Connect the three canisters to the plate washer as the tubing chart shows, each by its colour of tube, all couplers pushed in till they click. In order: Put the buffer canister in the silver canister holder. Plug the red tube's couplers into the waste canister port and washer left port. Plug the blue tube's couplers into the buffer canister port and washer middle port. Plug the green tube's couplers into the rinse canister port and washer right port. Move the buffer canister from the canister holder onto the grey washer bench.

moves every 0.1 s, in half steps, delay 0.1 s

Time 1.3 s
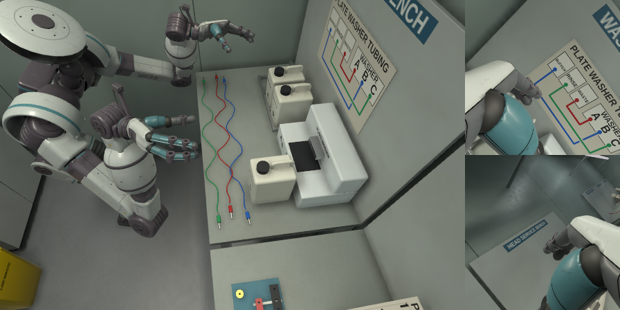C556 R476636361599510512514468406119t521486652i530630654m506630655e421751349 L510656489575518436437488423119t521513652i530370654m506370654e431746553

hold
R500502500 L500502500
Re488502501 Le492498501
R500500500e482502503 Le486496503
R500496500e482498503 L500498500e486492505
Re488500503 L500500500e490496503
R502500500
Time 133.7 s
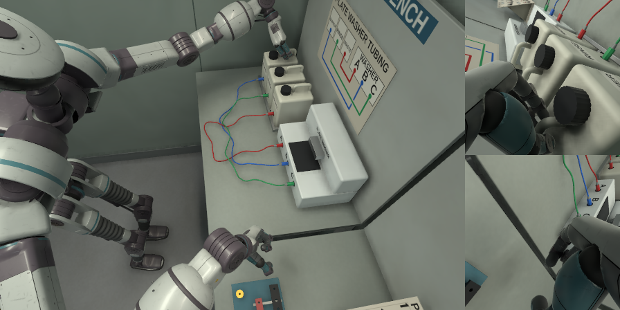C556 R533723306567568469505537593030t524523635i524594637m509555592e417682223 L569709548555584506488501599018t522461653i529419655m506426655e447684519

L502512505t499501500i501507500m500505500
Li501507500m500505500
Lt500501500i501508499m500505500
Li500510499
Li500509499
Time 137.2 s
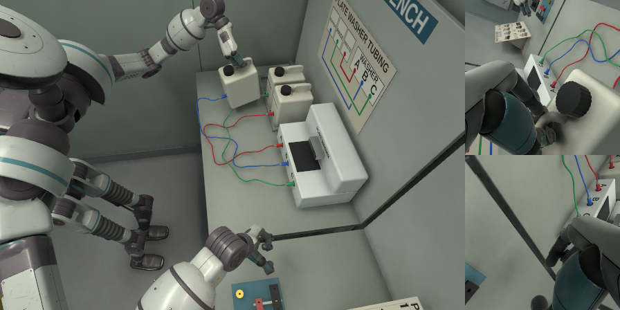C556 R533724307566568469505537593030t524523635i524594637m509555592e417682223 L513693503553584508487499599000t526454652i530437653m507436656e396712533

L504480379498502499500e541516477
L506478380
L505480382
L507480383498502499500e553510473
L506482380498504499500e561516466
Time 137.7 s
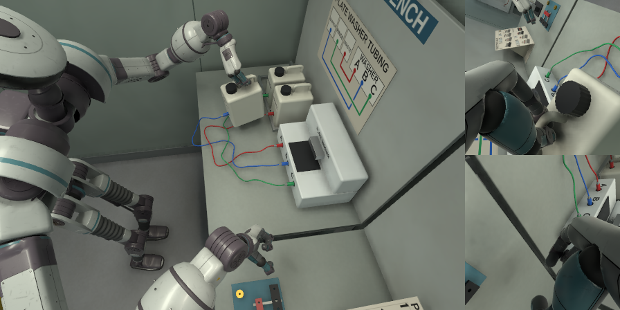C556 R533724307566568469505537593030t524523635i524594637m509555592e417682223 L516693473553584508488499599000t526454652i530437653m507437656e406715527

L506482380
L506480380500504500500
L505480382500504500500e569512454
L503480381498504499500
L505482382498504499500
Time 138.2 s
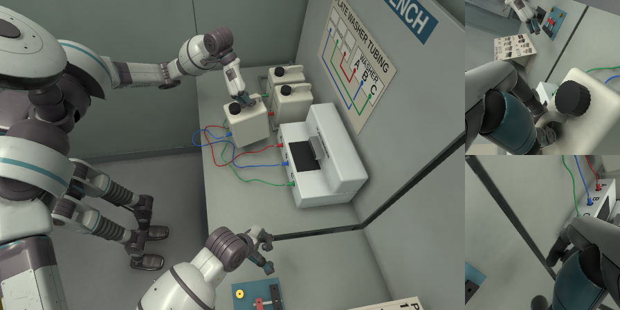C556 R533724307566568469505537593030t524523635i524594637m509555592e417682223 L519693444554584506490499600000t526454652i530437653m507437655e422718517

L505480382500506500500e571512438
L505482382
L505482382500504500500
L505482382500504500500
L505482382498504499500e563510421
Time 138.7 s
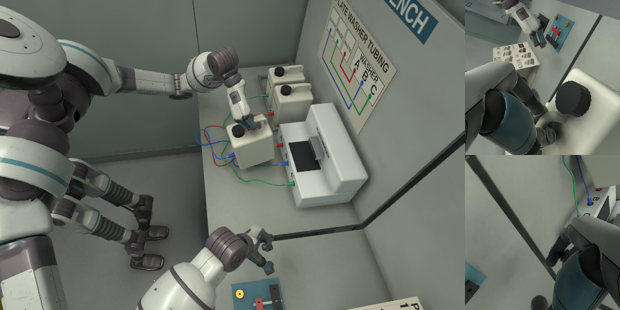C556 R533724307566568469505537593030t524523635i524594637m509555592e417682223 L523694414554584505494498600000t526454652i530437653m507437655e439721501

L504482384498504499500
L504482384500504500500
L504480384500504500500
L504484386e548502416
L503490392
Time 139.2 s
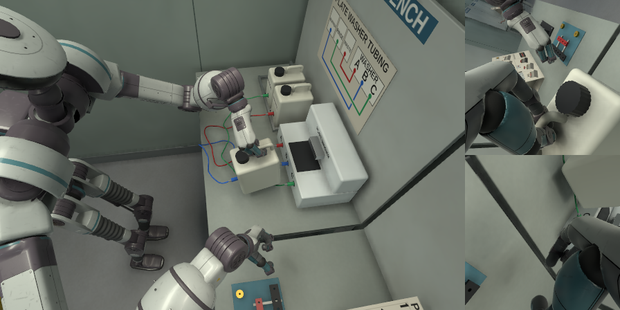C556 R533724307566568469505537593030t524523635i524594637m509555592e417682223 L526694385554584503497498600000t526454652i530437653m507437655e454721480

L502496402
L501500415
L499506431498502499500
L497510447
L497512464
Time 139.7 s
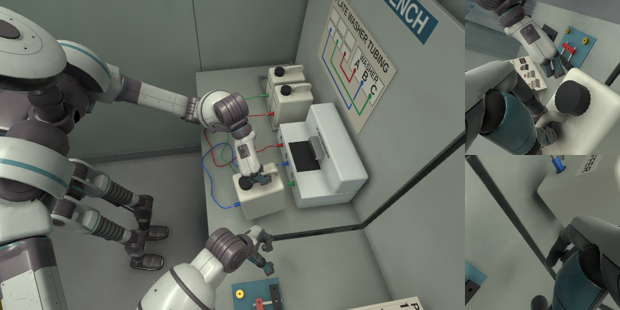C556 R533724306566568469505537593030t524523635i524594637m509555592e417682223 L528699363554584503497499600000t527454652i530437653m507437655e460722463

L494510476
L494506489
L493504497
L493498502
L491492501
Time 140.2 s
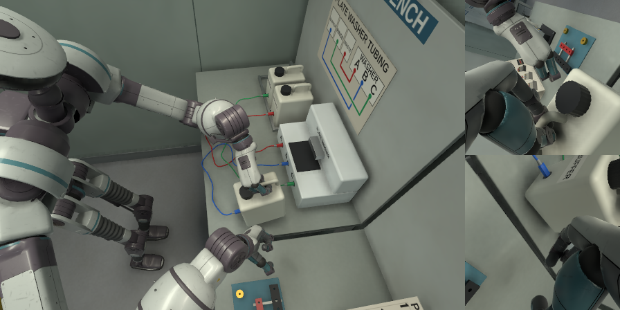C556 R533724307566568469505537593030t524523635i524594637m509555592e417682223 L529705358554584502498499600000t527454652i530437653m507437655e459725460

L491486501
hold
hold
L493484502502502501500
L493484502500506500500
L492482503500508500500
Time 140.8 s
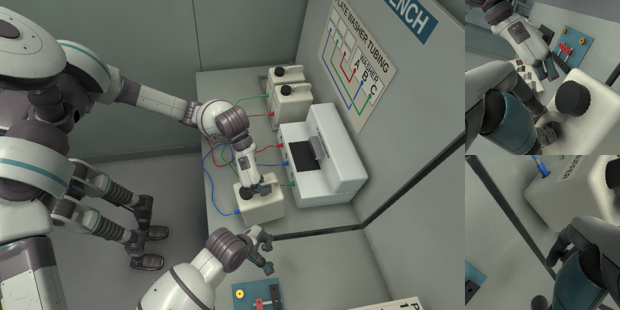C556 R533724307566568469505537593030t524523635i524594637m509555592e417682223 L529706358554584502499499600000t527454652i530437653m507437655e458726461

L492480505500512500500
L494480510500516500500
L494480515500518500500
L492480521500520500500
L490480526500520500500
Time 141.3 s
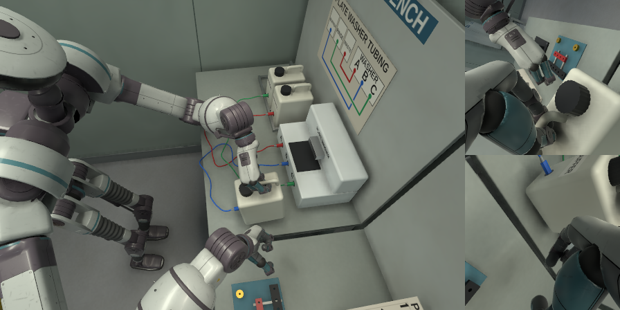C556 R533724307566568469505537593030t524523635i524594637m509555592e417682223 L529706360554584495511499599000t527454652i530437653m507437655e458725464

L492480531500518500500
L491482535502516501500
L491482539502512501500e493498523
L491482539500508500500e489500524
L491482535e491498524
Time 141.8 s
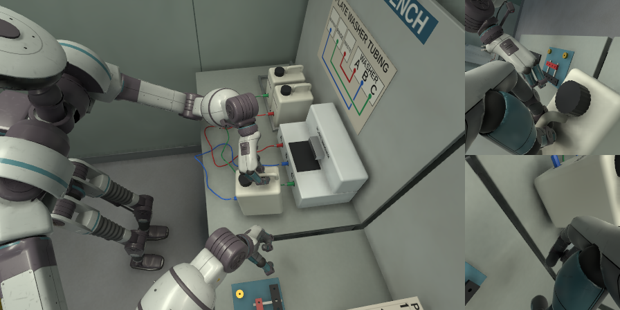C556 R533724307566568469505537593030t524523635i524594637m509555592e417682223 L528705368553584487525499597000t527454652i530437653m507437655e456724470

L491482533502502501500e496492526
L491484529e498494521
L491486522e498496516
L493486517e499496513
L493488512e501496509
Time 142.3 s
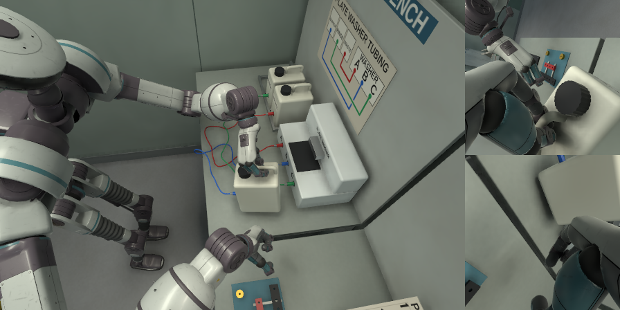C556 R533724306566568469505537593030t524523635i524594637m509555592e417682223 L528705375553584486527500596000t526454652i530438653m507436656e454724475

Le502498507
hold
L494486504
hold
hold
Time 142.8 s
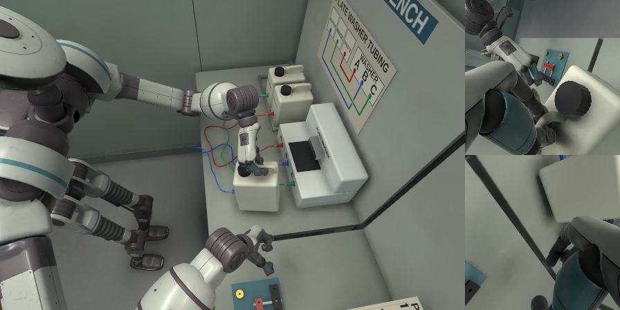C556 R533724307566568469505537593030t524523635i524594637m509555592e417682223 L528705376552584486527499596000t526454652i530438653m507436656e453724476

L492484503
L493482502502496501500
hold
L495480502500496500500
L492478503500496500500
L492478503
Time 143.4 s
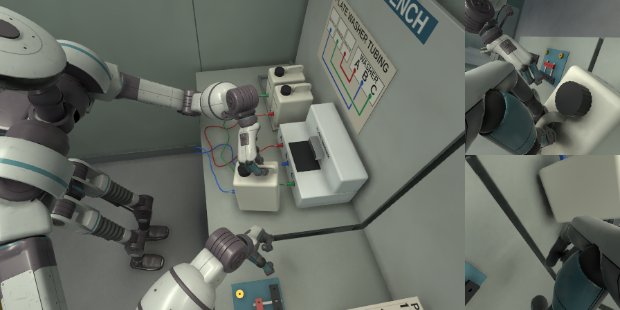C556 R533724307566568469505537593030t524523635i524594637m509555592e417682223 L528705376552584487526500597000t526454652i530438653m507436656e454724476

L493478502500496500500
L493478502500494500500
hold
hold
hold
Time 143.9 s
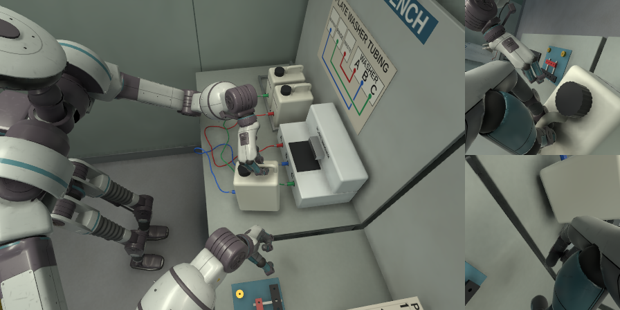C556 R533724307566568469505537593030t524523635i524594637m509555592e417682223 L528704376552584488523500597000t526454652i530438653m507435656e454724476

hold
L491480501
L489480500
L487480499
L485480501
L485480501
L484482502502496501500
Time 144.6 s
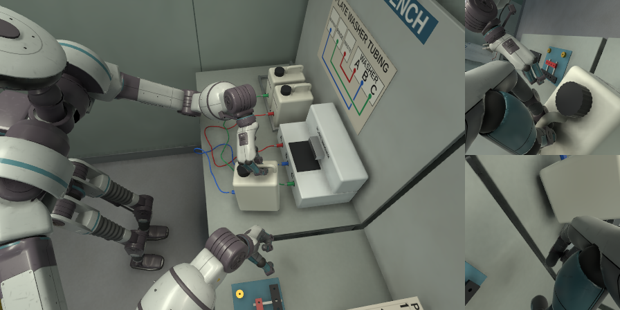C556 R533724307566568469505537593030t524523635i524594637m509555592e417682223 L527703375553584488523500597000t526454652i530438653m507435656e454724476

L484482502
L483482504502494501500
L485480505500492500500
L489480506500490500500
L493482508502490501500
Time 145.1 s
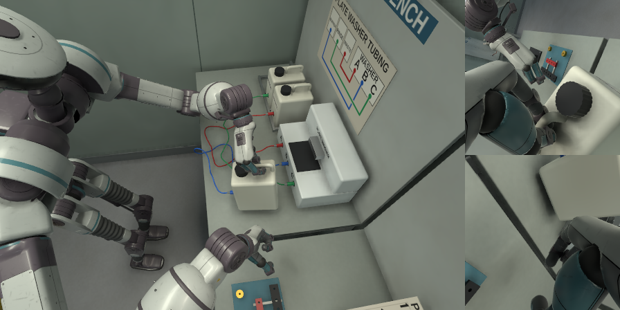C556 R533724307566568469505537593030t524523635i524594637m509555592e417682223 L525703376553584490519500598000t526454652i530438653m507436656e453724476

L495482509502492501500
L495482507500492500500
L495482507500494500500
L494482504501496498500
L495480502501496498500
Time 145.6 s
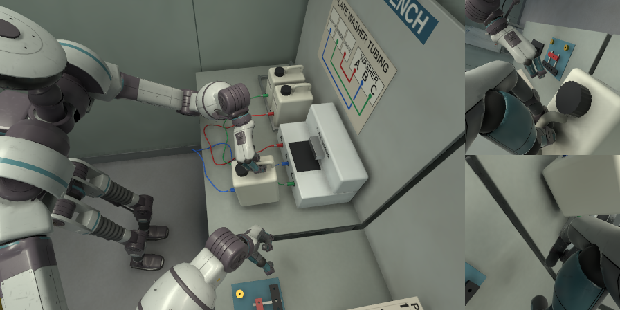C556 R533724307566568469505537593030t524523635i524594637m509555592e417682223 L526704378553584494512499599000t527454652i530437653m507436656e452725477

hold
L493480502502500501500
L493482502
hold
hold
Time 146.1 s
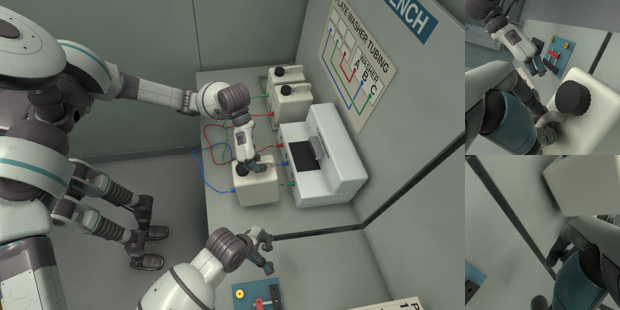C556 R533724307566568469505537593030t524523635i524594637m509555592e417682223 L526703378554584495511499599000t527454652i530437653m507436656e453724477

hold
hold
hold
hold
L489480500
L489478500
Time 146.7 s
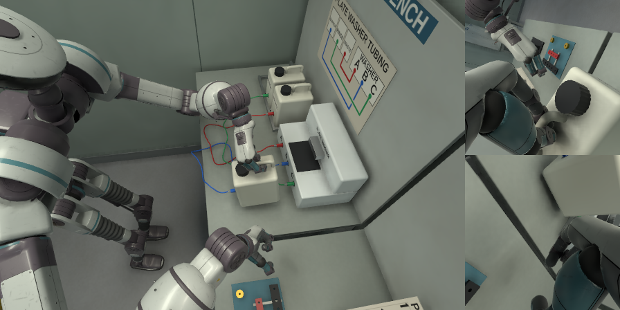C556 R533724307566568469505537593030t524523635i524594637m509555592e417682223 L526703378554584495511499599000t527454652i530437653m507436656e452724477

hold
hold
hold
L494484504
L495486507
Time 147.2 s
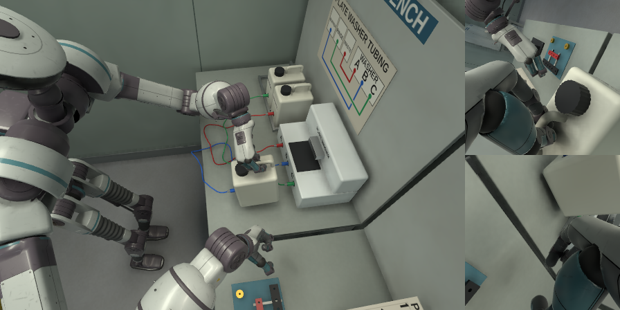C556 R533724307566568469505537593030t524523635i524594637m509555592e417682223 L526703378554584495511499599000t527454652i530437653m507436656e453724477

L496488509
L496490509
L495490507
L494490504
L499492504
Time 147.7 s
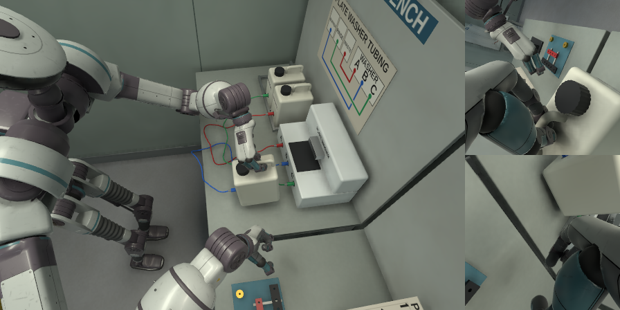C556 R533724307566568469505537593030t524523635i524594637m509555592e417682223 L526704380553584495512499599000t527454652i530437653m507436656e451725478

L507492505
L513492505
L516492504
L516492504
L514494503
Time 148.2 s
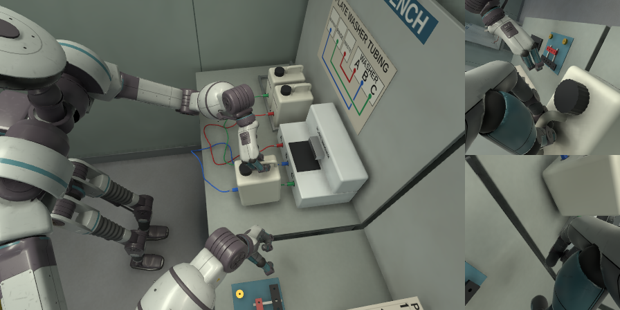C556 R533724307566568469505537593030t524523635i524594637m509555592e417681223 L530707380553584495511499599000t527454652i530437653m507436656e451725478

L514494503
L510494502
L506496502
L501498503
hold
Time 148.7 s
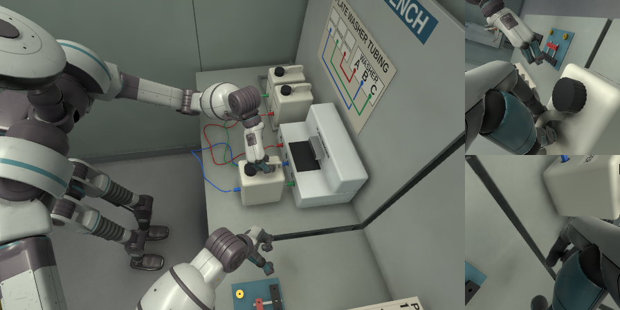C556 R533724307566568469505537593030t524523635i524594637m509555592e417682223 L535708381553585495511499599000t527454652i530438653m507436656e452724478

hold
L494490500t498476490i499514494m500512493
hold
hold
L502510501t499487496i498507497m501506497
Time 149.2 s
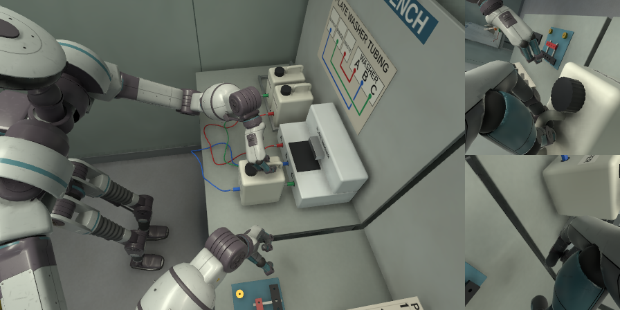C556 R533724307566568469505537593030t524523635i524594637m509555592e417682223 L535709381553585495511499599000t527453652i532438653m505436656e452724478

L504516501t500499500i499500500m501500500
L503514503t500501500i500499500m501499500
L504514501500500500500m500498500
Lt500501500i500498500
L501512503i500497500m500498500
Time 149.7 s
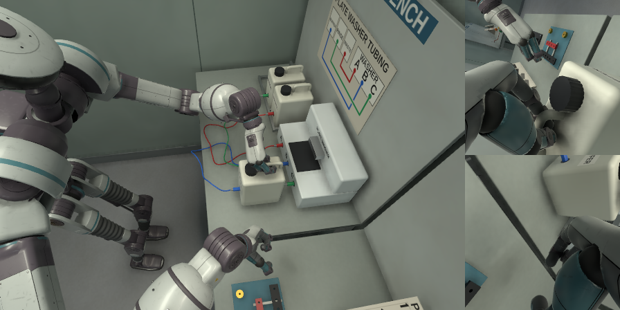C556 R533724307566568469505537593030t524523635i524594637m509555592e417681223 L535710381554584494511499599000t526455653i531438652m506435656e451725478

L501508503t500504500i501492501m500495500
L499504502t498508500i500484502m500490499
L493496502t497512500i500479502m500487499
L487486501t496513500i500475502m500487499
L480470503t497512501i499480501m500487500
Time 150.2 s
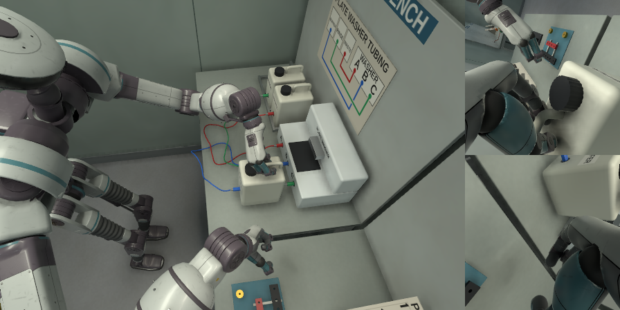C556 R533724307566568469505537593030t524523635i524594637m509555592e417682223 L535710381554584494512499599019t525464653i531424653m506425655e451725478

L475456503t498511500i499491500m500488500
L471448504t499511500i499495500m500488500e515486499
L467444507t500511500i500496501m500490500
L462442522t500506500
L458440542t500502500i500498500
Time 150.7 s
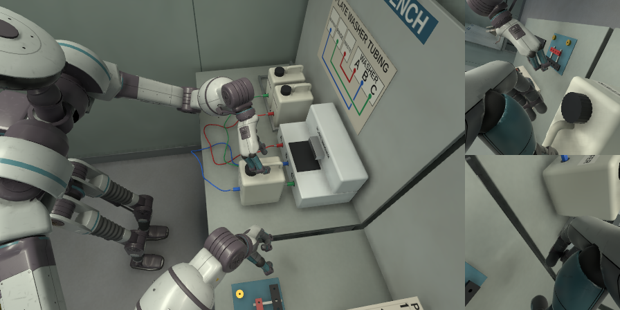C556 R533724307566568469505537593030t524523635i524594637m509555592e417682223 L528700382554584494512499599057t521482653i530404654m506405654e454722479

L458458569t500499500
L465476591t500498500
L471492602e450498573
L475496604e445500571
L475498604e440498571
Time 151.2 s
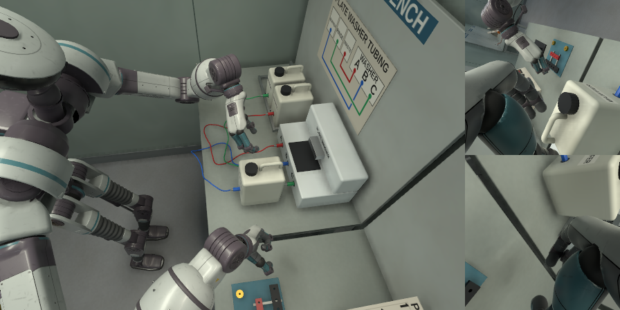C556 R533724307566568469505537593030t524523635i524594637m509555592e417682223 L519690399554584494511499599060t522483653i530402654m506402655e448719493

L475498604e438494572
L473498603e436490572
L473500603e433490568
L474498606e432488566
L475500604e431486561
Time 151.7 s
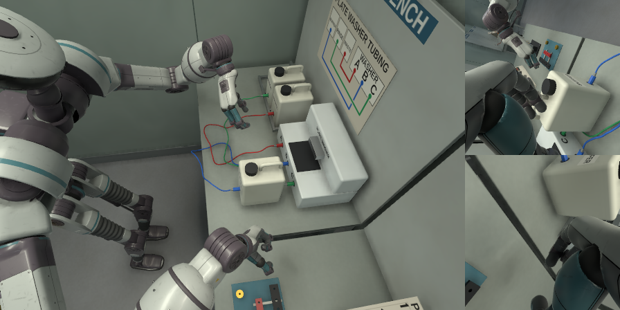C556 R533724307566568469505537593030t524523635i524594637m509555592e417682223 L512689425554584494512500599060t522483653i530402654m506402655e432717510

L477500592e437486553
L481500576e447488542
L489500545e470492523
L497502518
hold
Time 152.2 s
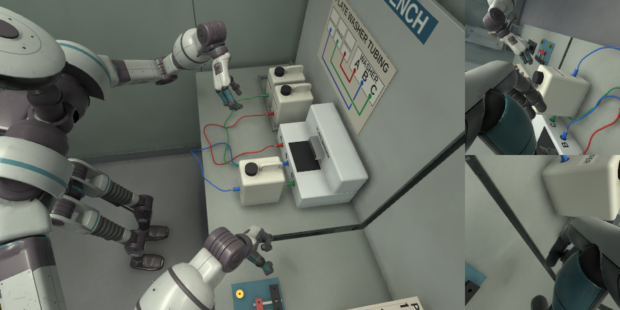C556 R533723307567568469505537593030t524523635i524594637m509555592e417682223 L507688446554584494512500599060t522483653i530402654m506402655e417715522

hold
hold
hold
hold
L502502501
